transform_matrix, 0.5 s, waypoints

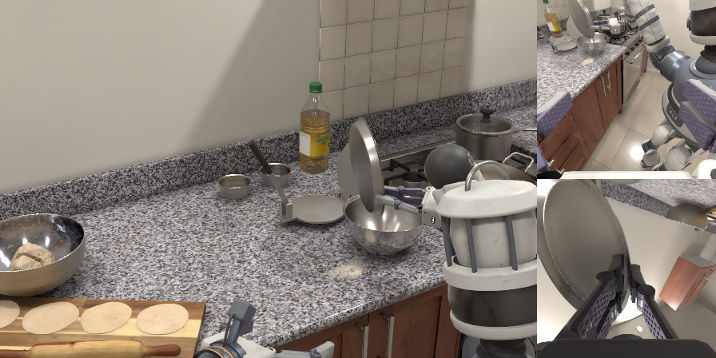R 269 -560 195, 99 -16 1, 15 95 -26, 6. L 326 106 288, -34 -89 -30, -94 35 2, 120. Camera 135 889 914, 24 -87 -43, -96 -26 -1
right matrix: -0.034 0.152 0.988 0.269 -0.258 0.954 -0.155 -0.560 -0.966 -0.260 0.007 0.195; gripper: 0.006
left matrix: -0.087 -0.935 -0.343 0.326 -0.290 0.354 -0.889 0.106 0.953 0.022 -0.302 0.288; gripper: 0.120

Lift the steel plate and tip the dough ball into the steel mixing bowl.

right matrix: -0.163 0.062 0.985 0.283 -0.346 0.931 -0.116 -0.552 -0.924 -0.360 -0.131 0.205; gripper: 0.000
left matrix: -0.088 -0.935 -0.343 0.326 -0.290 0.353 -0.889 0.106 0.953 0.022 -0.302 0.288
